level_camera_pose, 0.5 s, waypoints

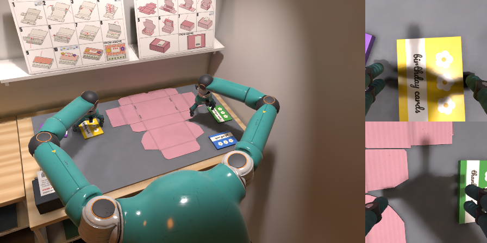R 223 954 1089, 10 96 26, 87 -21 44, 99, tips 0 -59 146, 12 58 147, -12 57 146. L -331 990 947, -19 94 28, 89 5 45, 107, tips 0 61 146, 12 -62 147, -12 -62 147. Base. Camera 1024, 9 69 72, 99 -13 0
R556739522510596526587479544099t500500500i500500500m500500500 L417748487481594528589505545107t500500500i500500500m500500500 B500500500

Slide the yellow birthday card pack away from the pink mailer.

R556739522510596526587479544100i500501500 L417751487481594528589505545111t500504499i500499499m500499499
